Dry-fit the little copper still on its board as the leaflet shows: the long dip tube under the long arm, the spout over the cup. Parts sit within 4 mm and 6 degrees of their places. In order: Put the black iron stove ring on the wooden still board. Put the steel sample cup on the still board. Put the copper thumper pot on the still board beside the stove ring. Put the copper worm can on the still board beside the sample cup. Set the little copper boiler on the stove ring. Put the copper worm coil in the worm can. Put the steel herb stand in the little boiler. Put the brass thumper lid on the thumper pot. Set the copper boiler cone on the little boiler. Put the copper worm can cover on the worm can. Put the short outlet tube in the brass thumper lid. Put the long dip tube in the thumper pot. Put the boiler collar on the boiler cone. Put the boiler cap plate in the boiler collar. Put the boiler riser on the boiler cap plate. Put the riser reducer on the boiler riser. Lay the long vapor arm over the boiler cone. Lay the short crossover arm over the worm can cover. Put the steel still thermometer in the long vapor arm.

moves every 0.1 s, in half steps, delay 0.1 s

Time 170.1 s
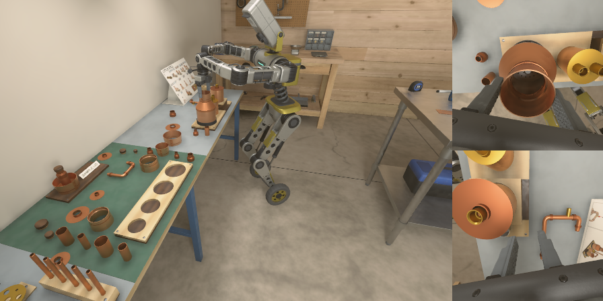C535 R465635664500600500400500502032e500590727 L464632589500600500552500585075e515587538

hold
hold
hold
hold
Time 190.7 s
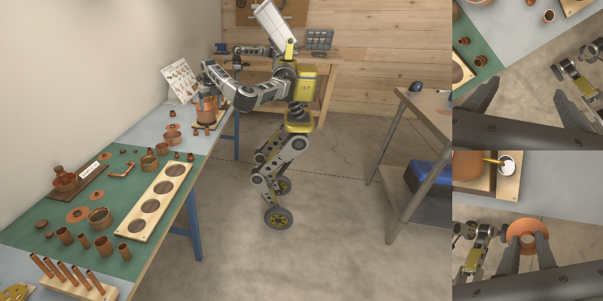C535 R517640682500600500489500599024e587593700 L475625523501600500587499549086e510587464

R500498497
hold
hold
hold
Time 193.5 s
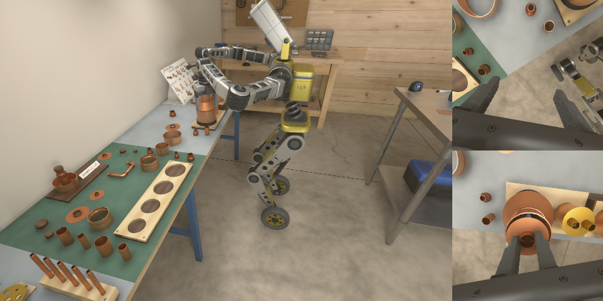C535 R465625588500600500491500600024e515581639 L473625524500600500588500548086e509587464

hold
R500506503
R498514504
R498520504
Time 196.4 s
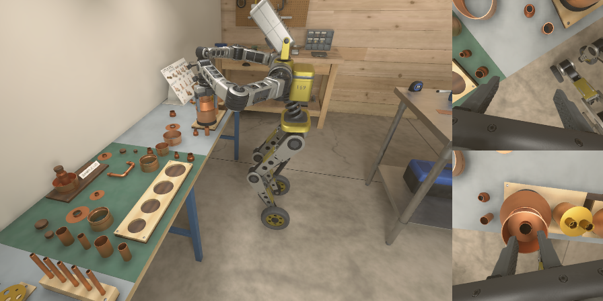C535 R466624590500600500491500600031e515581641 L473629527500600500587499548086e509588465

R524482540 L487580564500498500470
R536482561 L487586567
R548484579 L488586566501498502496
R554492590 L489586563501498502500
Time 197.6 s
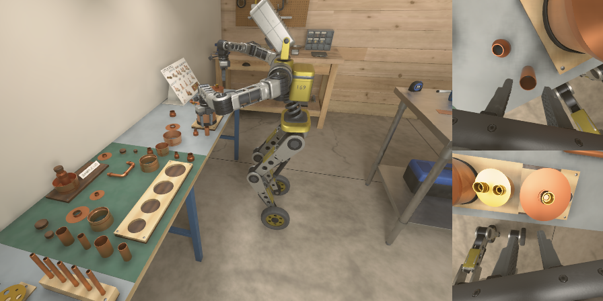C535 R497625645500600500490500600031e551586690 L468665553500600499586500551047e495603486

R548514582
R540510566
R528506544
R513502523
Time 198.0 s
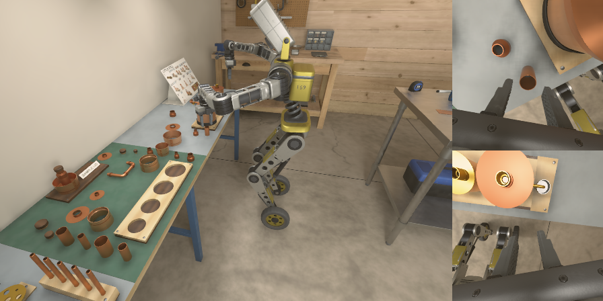C535 R505627659500600500490500600031e565589697 L468665553500600499586500551047e495603486

R503500507
hold
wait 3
L502500499
hold
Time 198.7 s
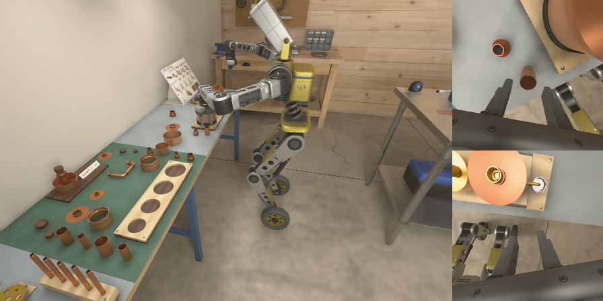C535 R506627660500600500490500600031e566589697 L468665553500600499586500551047e495603486

hold
hold
L500522503503500500500
L498542504e499512506
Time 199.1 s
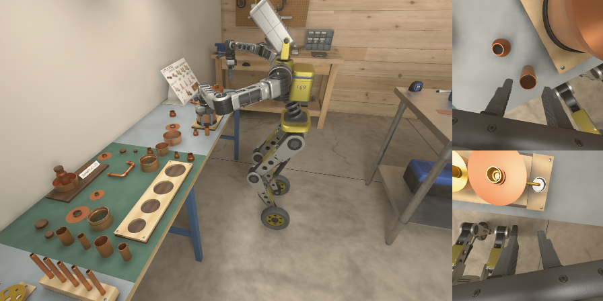C535 R506627660500600500490500600031e566589697 L468666553500600500586500551047e495604486

L497542502
L500532503
L501518502
hold
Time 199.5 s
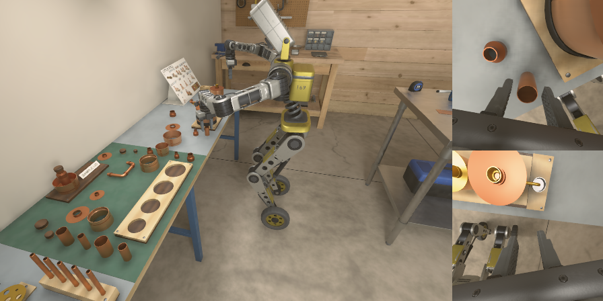C535 R506627660500600500490500600031e566589697 L468674553500600501586500551047e495606487

hold
L500500500500500500466
hold
hold
hold
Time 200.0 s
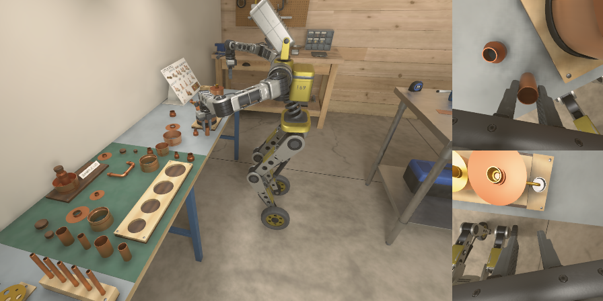C535 R506627660500600500490500600031e566589697 L468674553500600501586500551028e495607487

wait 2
L500470500
L500438500
L498412504
L499400508
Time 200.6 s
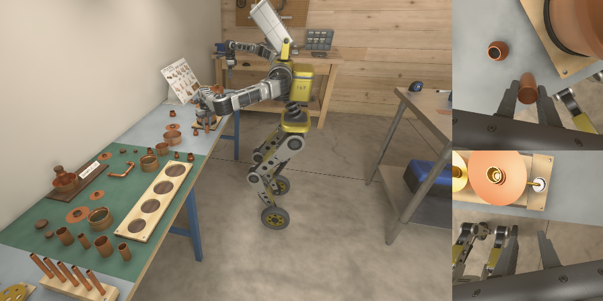C535 R506627660500600500490500600031e566589697 L468665553500600501586500551028e494602486

L497396518
L495398529
L494400538
L494402541
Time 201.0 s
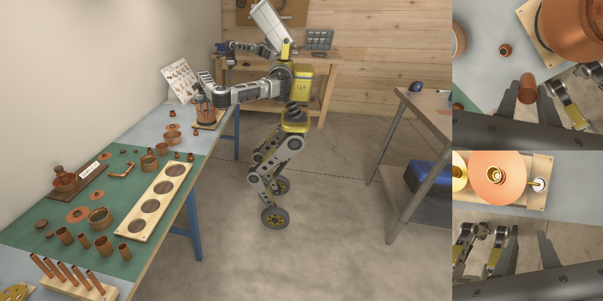C535 R506627660500600500490500600031e566589697 L467645557500600501586500551028e493595489

L494404543
L495406545e490446552
L495414555e495432561
L494426563e498438568
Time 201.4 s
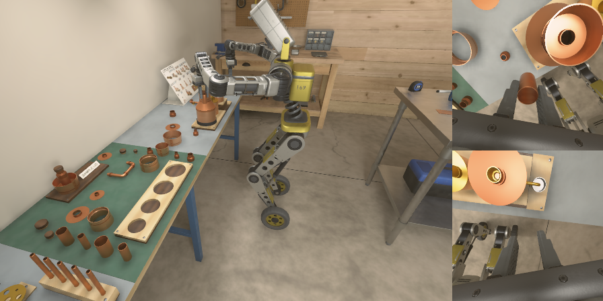C535 R505627660500600500490500600031e566589697 L466621568500600501586500551028e489580503

L496454562e498462565
L498482555
L498500542
L497504531
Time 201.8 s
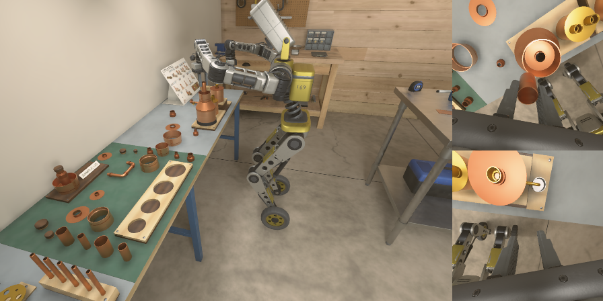C535 R506627660500600500490500600031e566589697 L465613580500600500586500550028e489575514

L499508524
L499510524
L499510524
L499512521
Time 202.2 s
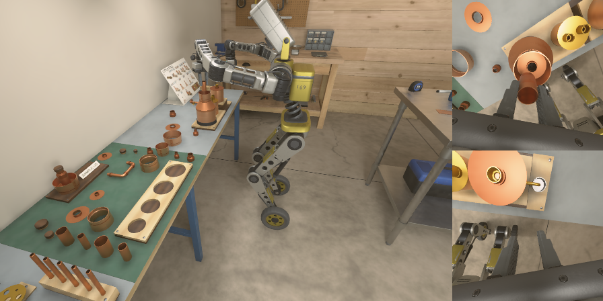C535 R506627660500600500490500600031e566589697 L464614587500600501586500551028e489576521

L500518513
L499524506
L500530500
L500532500
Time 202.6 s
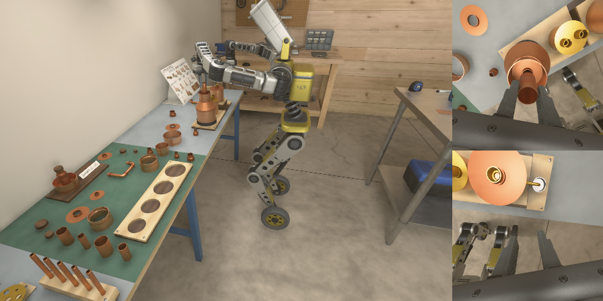C535 R506627660500600500490500600031e566589697 L464618589500600501586500551028e489577522

L500520500
L500506500
hold
hold
L502500499
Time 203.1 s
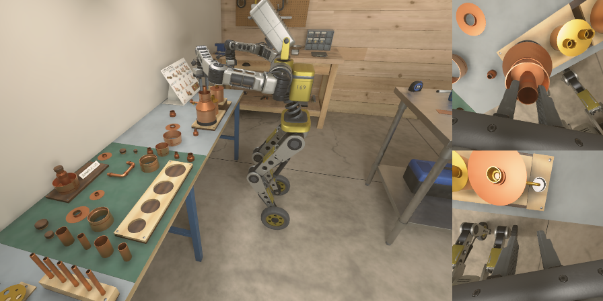C535 R506627660500600500490500600031e566589697 L464623589500600501586500551028e488579522

L502504499
L502506499
L500510500
L500510500
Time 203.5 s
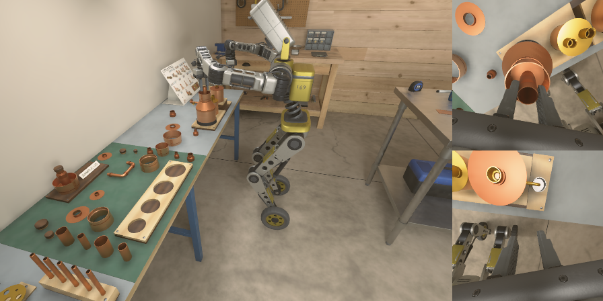C535 R506627660500600500490500600031e566589697 L465624589500600501586500551028e488580521

L500510500
L500510500
L500512500
L500508500
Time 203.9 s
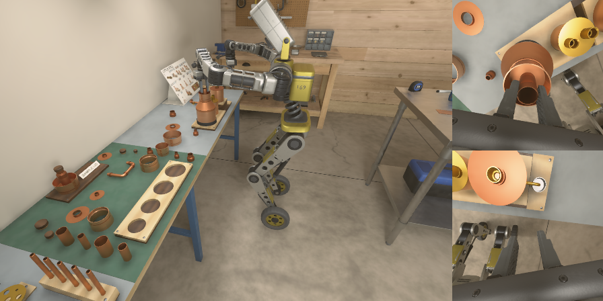C535 R506627660500600500490500600031e566589697 L465626589500600501586500551028e488581521

hold
hold
L500502500500500500511
hold
hold
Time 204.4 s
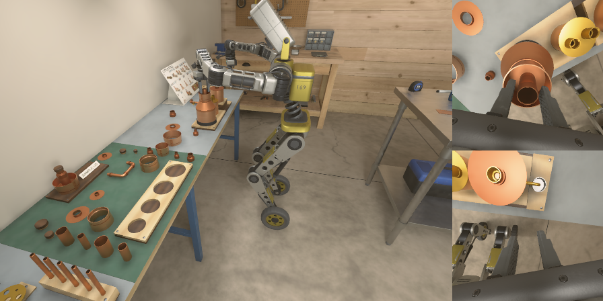C535 R506627660500600500490500600031e566589697 L465627589500600501586500551039e488582521

hold
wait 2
L500486500
L500472500
L500466500
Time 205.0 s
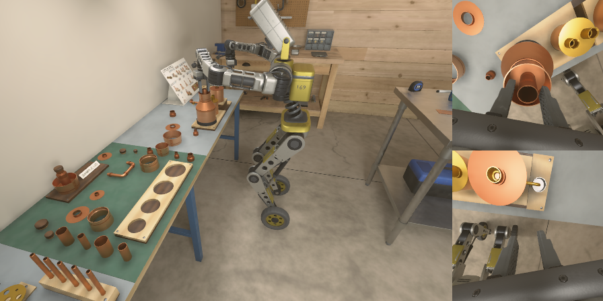C535 R506627660500600500490500600031e566589697 L465625589500600501586500551039e488581521

L499468496
L496474485
L494480474
L488488456
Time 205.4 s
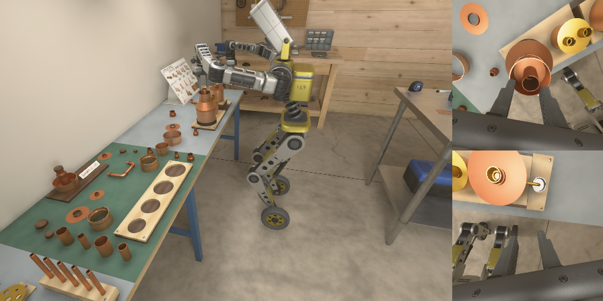C535 R506627660500600500490500600031e566589697 L464619587500600501586500551039e488578520

L483496440500500500503
L478522428
L477550426499500498505
L478572433
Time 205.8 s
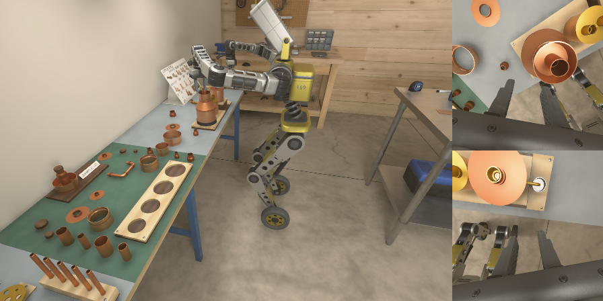C535 R506627660500600500490500600031e566589697 L460621573500600501586500551045e489579510

L478582443500500500503
L478588451
L478592456498502501500
L477596462
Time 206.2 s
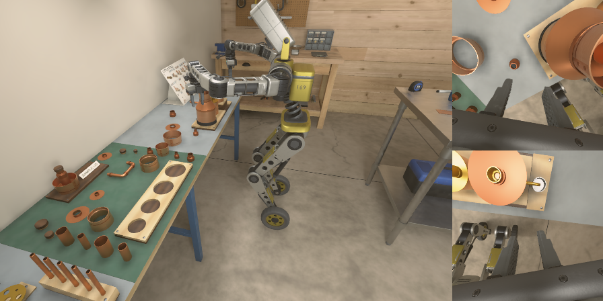C535 R506627660500600500490500600031e566589697 L455639561500600501586500550048e490588498

L478598469
L481596477
L485590481500500500503
L488572489
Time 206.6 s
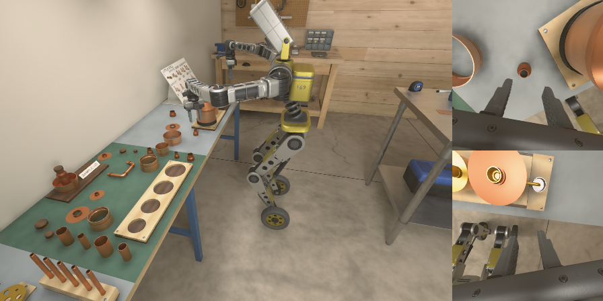C535 R506627660500600500490500600031e566589697 L451661554500600500587500550049e491598495

L493550495
L499524498
hold
L500500500
